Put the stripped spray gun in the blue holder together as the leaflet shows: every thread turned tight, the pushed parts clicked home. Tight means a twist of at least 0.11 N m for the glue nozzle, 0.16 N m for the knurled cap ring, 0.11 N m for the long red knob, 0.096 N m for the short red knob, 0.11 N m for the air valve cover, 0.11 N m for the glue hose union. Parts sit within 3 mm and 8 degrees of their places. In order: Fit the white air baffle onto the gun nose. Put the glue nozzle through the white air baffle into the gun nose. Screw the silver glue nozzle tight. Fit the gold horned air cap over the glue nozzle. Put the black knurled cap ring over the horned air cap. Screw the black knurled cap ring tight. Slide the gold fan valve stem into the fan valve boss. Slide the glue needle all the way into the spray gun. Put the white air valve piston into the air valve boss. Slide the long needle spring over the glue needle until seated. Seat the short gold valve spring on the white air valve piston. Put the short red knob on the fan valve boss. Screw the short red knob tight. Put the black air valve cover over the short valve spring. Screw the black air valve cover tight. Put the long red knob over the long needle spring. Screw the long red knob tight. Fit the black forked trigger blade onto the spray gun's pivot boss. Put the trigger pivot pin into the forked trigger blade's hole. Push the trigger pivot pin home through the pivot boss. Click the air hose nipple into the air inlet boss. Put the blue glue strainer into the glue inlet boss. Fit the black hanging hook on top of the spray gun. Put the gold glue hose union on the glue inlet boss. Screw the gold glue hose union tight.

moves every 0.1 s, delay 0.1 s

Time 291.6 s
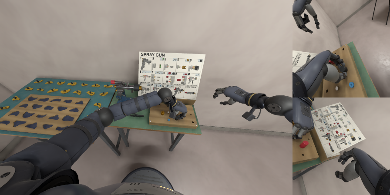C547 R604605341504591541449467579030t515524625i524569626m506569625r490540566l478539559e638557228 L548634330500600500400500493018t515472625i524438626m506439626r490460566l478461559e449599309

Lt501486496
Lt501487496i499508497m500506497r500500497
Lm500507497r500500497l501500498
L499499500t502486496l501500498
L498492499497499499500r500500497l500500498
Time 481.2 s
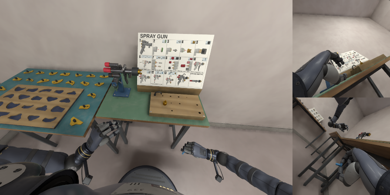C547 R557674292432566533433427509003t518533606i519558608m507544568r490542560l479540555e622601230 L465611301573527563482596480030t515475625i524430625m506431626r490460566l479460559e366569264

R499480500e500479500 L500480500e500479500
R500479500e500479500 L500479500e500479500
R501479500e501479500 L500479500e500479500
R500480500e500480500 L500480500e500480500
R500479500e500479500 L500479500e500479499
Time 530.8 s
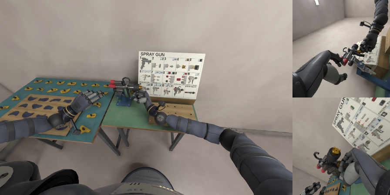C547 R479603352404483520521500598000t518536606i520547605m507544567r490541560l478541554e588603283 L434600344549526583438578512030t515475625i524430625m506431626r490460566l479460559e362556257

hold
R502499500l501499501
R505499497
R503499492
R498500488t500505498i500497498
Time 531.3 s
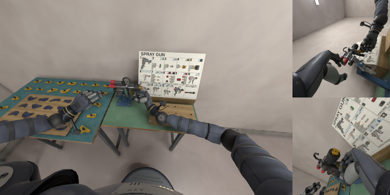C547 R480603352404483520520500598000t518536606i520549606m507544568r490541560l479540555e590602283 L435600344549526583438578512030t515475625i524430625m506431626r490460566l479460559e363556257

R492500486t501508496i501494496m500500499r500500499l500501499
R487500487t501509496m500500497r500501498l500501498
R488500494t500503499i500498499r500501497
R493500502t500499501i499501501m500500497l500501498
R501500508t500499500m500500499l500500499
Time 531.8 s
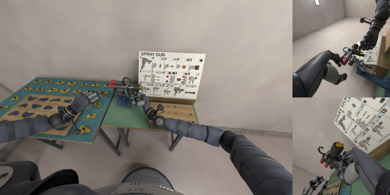C547 R476603346404483520521500598000t517538605i521548606m507544565r490542558l479541553e588604283 L435600344549526583438578512030t515475625i524430625m506431626r490460566l479460559e363556257

R505502515i499502501m500500502r500500501l500500501
R508501520t500501499r500500502
R508501520i499505501m500500503r500499502l501499502
R507503514t500502499
R506501501t500502499i500501500m500500502r500500501e507495500 L499501502
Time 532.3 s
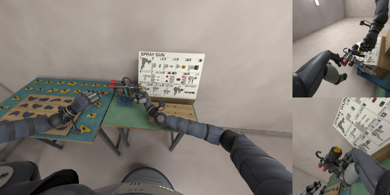C547 R479603352404483521521500598000t517536605i520549606m507544567r490542559l478541554e588604284 L434600344549526583438578513030t515475625i524430625m506431626r490460566l479460559e362556258

R503499491t501501500i500502501m500500501
R498499486t501504499i501498499
R492500486t501507497i501495497m500500498r499500499l500501499
R487500489t501508496i501494496m500500497r499501498l500501498
R487500495t500504498i500496498r500501497
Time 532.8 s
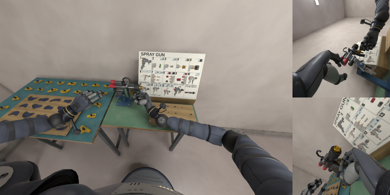C547 R478603348404483520520500598000t518539605i520550606m507544568r490542560l479540554e590603282 L435600344549526583438578512030t515475625i524430625m506431626r490460566l479460559e362556257

R492500501t500499500i499501501m500500497l500501498
R499500507t500498500i499502501
R504501514m500500501r500500501l500500501
R507502519r500499502
R509501521t500501500m500500503l501499502
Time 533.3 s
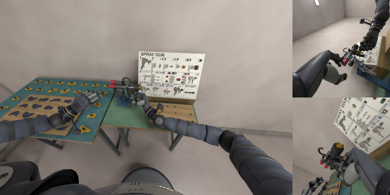C547 R477603349404483520520500598000t518536605i520546605m507544565r490542558l478541553e588604284 L435600344549526583438578513030t515475625i524430625m506431626r490460566l479460559e362556258

R507501515r500499502
R506500501t500502499i500501500m500500502l500499502
R503500491t501506498i501498499m500500501l500500501
R498499486t501508496i501495496m500500498r499501498l500500499
R492500486t501507497i501495497l500501498
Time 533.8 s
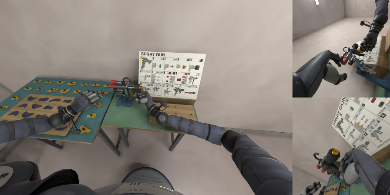C547 R480603351404483520520500598000t518538604i520550606m507544568r490541560l478540555e590603282 L435600344549526583438578512030t515475625i524430625m506431626r490460566l479460559e363556257

R487500488t500501500i500499500m500500497r500501497l500501498e494501503
R487500494t500498501i500502502m500500497r500501497l500501498
R492499502m499500500r500500499l501500499
R500501508m500500502r500500502l501499501
R505501514m500500503r500499503l501499502
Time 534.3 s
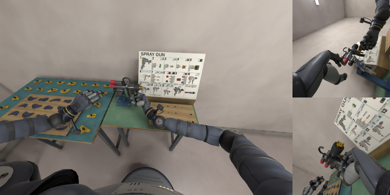C547 R475603347404483520521500598000t518537605i520549605m506544564r490542557l478541552e587604283 L434600344549526583438578512030t515475625i524430625m506431626r490460566l479460559e362556258

R508501519i499504502m500500503l500499502
R509501521
R506501513r500500501
R506500500t500502499i500501500m500500501r500500501l501500501
R503500491t500506497i500498499m500500499l501500500
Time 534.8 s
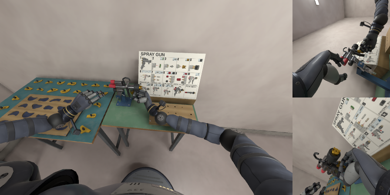C547 R479603352404483520521500598000t518536605i520550605m506544568r490541560l478540554e589603283 L435600344549526583438578512030t515475625i524430625m506431626r490460566l479460559e362556257

R498500487t500508496i501494496m500500498r500501498l500501499
R492500487t501507497m500500497l500501498
R487500488t500502500i500499500m500500497r500501497l500501498
R487500494t500498501i500502501m500500497r500501497l500501498
R492499501m500500499r500500499l500500499
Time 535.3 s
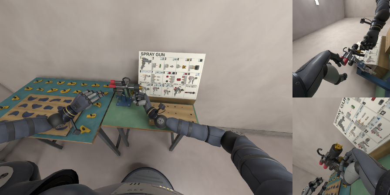C547 R477604347404483520520500598000t517539604i520550605m506544565r490542558l478541553e589604282 L435600344549526583438578512030t515475625i524430625m506431626r490460566l479460559e362556257

R499499508i500502501m500500502r500499502l501499501
R504499514m500500503l501499502e501494505
R507498519m500500503r500499502l501499502
R507498521m500500502r500500501
R502499515r500500501l500500501
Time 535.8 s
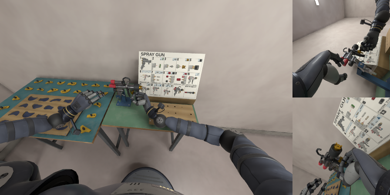C547 R478604350404483521521500598000t517536605i520548604m507544566r490541559l479540554e588604284 L435599344549526583438578513030t515475625i524430625m506431626r490460566l479460559e362556258

Rt501505498i500500501m500500501
Rt500502500i499503503m500500499r499500499l500501499
Rm500500499r500500499l500500499
Rm500500499r499500500l501500500
R502500499m500500501r500500501
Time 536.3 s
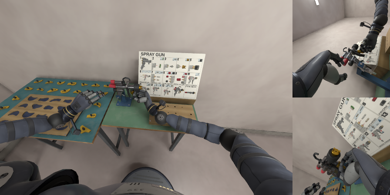C547 R479603353404483520521500598000t517537606i520549605m507544567r490541559l478541554e588603284 L435600344549526583438578512030t515475625i524430625m506431626r490460566l479461559e362556257

R505500497l500500501
R502500492t500503499i500499500r500500501
R497500486t501506497i501495497r500500499
R489500484t501508496i501493496m500500498r500501498l500500499
R483500486t501505497i501496497m500500497r500501497l501501498
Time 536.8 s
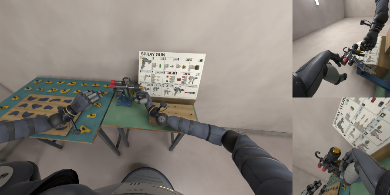C547 R479603349404483520520500598000t517539605i520550606m507544568r490541560l478540555e590603282 L435600344549526583438578512030t515475625i524430625m506431626r490460566l479460559e362556257

R485500493t500499500i500501501
R489500501l500501498
R499499510i500502501m500500501r500500501l500499500
R506499516m500500502r500499502l500499501
R509499522l501499502e503492505
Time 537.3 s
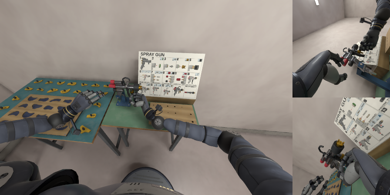C547 R474604347404483521521500598000t517537605i520548605m507544565r490542558l478541552e586605283 L434599344549526583438578513030t515475625i524430625m506431626r490460566l479460559e362556258

R510499524t500502500m500500502e503491506
R508499517i499506502r500500501
R505500503t501503499i500501500r500500501l500500501
R503500492m500500498r500501499l500501499
R498499485t501505498i501497499m500500498
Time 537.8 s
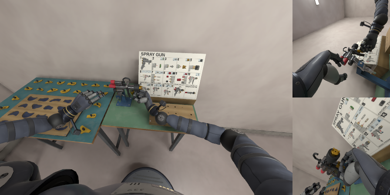C547 R480604352404483520521500598000t517537605i520551606m507544568r490541560l479540554e590603282 L435600344549526583438578512030t515475625i524430625m506431626r490460566l479460559e363556257

R491500484t501507496i501494496m500500498r500501498
R484500486m500501498r500500498l500500498
R484500493t500502499i499499499m500500497r500501497l500501498
R490499501t500498501i499502502m500501498
R499500509i499503502m500500501r499500500l500500501
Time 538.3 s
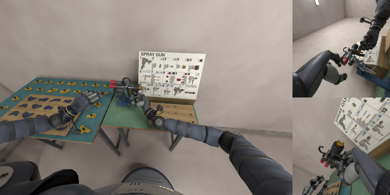C547 R475603346404483520521500598000t518539604i521550605m507545564r490543557l478541552e587605282 L435600344549526583438578512030t515475625i524430625m506431626r490460566l479460559e362556257

R507502517m500500503r500499502l501499502
R510502523m500499503r500499503l501499503
R511502525t500502500i499506502m500499502l501499502
R508502517m500500502r500499502e504493504
R505500503t500503499i499500500m500500502l500499501
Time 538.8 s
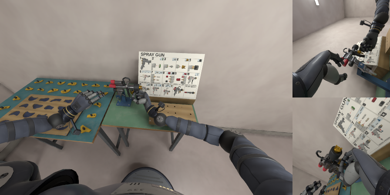C547 R478604352404483521521500598000t518536606i520550606m507544566r490542559l479541554e587604284 L434600344549526583438578513030t515475625i524430625m506431626r490460566l479460559e362556258

R503500491i500501502m500500499r500500499l500500499
R498499485t501505497i501497498
R490500484t501507496i502494496m500500497r500501498
R484500487t501505498i501496498m500500497r500501497l500501498
R485500494t500499501i498501501m500500497
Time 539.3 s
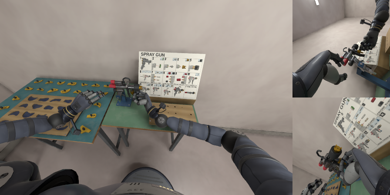C547 R478604348404483520520500598000t518539604i521550606m507544566r490542559l478540553e589604282 L434600344549526583438578512030t515475625i524430625m506431626r490460566l479460559e362556257

R491500501t500498501i497503502m500501499r500500499
R500502509m500500502r500500501l501500501
R506502517m500500503r500499503l501499502
R509503522m500500503
R510503525m500500502l500499502
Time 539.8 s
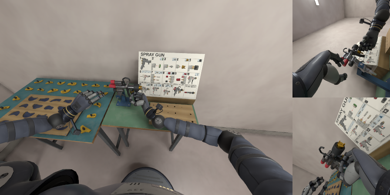C547 R476603349404483520521499598000t517535606i521546605m507544566r490542559l479541553e588605284 L434600344549526583438578513030t515475625i524430625m506431626r490460566l479460559e362556258

R504503520r500500501l500500501
Rt500503499i500501500m500500501l500500501
Rm500500499r499500499l500501499
Ri500498501r500500499
R497500500t501503499i500500502m499500500r499500500l501500500
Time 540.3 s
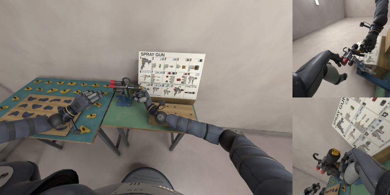C547 R479604354404483521521500598000t517537605i520549604m507544567r490542560l478540554e588604283 L434600344549526583438578512030t515475625i524430625m506431626r490460566l479460559e362556257

R501500498t501504499i500499501m500500501r500500501
R504500495t500503499
R502500490t500503499i500498500e506498498
R498499486t500503498i500497499
R490499485t501504498i500496499m500500499r500500499
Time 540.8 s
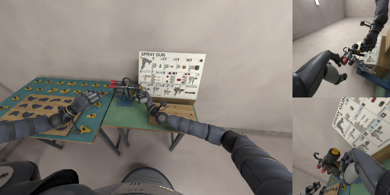C547 R480604351404483520520500598000t517538605i520550606m507544567r490542560l479540554e590603282 L435600344549526583438578512030t515475625i524430625m506431626r490460566l479460559e363556257

R484501486t501505497i500496498l500500499
R485500493t501506497i501495497m500500498r500501498l500501499
R491500501t501504498i501497498m500500497r500501497l500501498 L500500500
R499499509t501500500i500501500
R506498516t500499500m499500500r499500500
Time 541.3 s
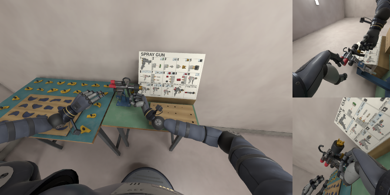C547 R474604346404483520521501598000t518538605i521548606m507544565r490542558l479541553e587605282 L435600344549526583438578512030t515475625i524430625m506431626r490460566l479460559e362556257

R510498522t500501500i499503501m500500502r500499502l500499501
R510500524t500502500m500500503l500499502
R508501517i500505501r500500502
R505500503r500500501
R503499492m500500501r500500501l501500501
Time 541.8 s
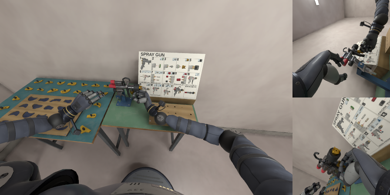C547 R479604352404483521521500598000t517536606i520548605m506544567r490541559l478540554e588604282 L435600344549526583438578512030t515475625i524430625m506431626r490460566l479460559e362556257

R498499485t500502499i500499500e503499499
R490500484t501506497i501495497
R484500487t501508496i501493496m500500498r500501498l500501498
R484500494t501505497i500495497m500500497
R490500501t500499500i499501501r500501497
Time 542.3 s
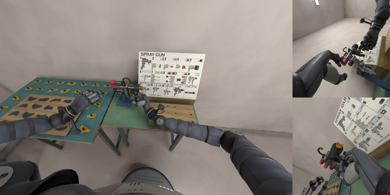C547 R476604346404483520520500598000t517539605i521549606m506544567r490542560l479540554e588605282 L435600344549526583438578512030t515475625i524430625m506431626r490460566l479461559e362556257

R500501510m500500498l500500499
R506498516m500500501r500499500l501500500
R509499521t500501500m500500502r500499502l501499501
R510499523i499505501l500499502
R509500518t500501500m500500502
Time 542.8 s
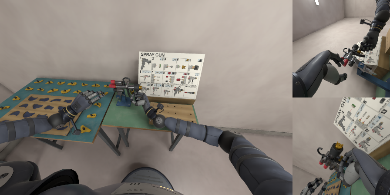C547 R478604351404483521521500598000t517536605i520547606m506544566r490542559l479541553e588604284 L435600344549526583438578513030t515475625i524430625m506431626r490460566l479460559e362556258

R505500504i500502501r500500501l500500501
R503500492i500502502
R498499485t501504498i501497499
R491500484t501508496i501494496m500500499r500500499l500500499e497502501
R484500487t501508496i501493496m500500497r500501498l500501498
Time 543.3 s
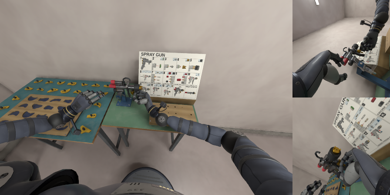C547 R479604349404483520520500598000t517537605i520550607m506544568r490542560l478540554e590604282 L435600344549526583438578512030t515475625i524430625m506431626r490460566l479460559e363556257

R484500494t501505498i500496498r500501497
R490500501t500500501i498501500m500500497l500501498
R499501509t500499500
R506499516i499503501m500500501r500500501l501500501
R509502522m500500503r500499502l501499502 L498502502
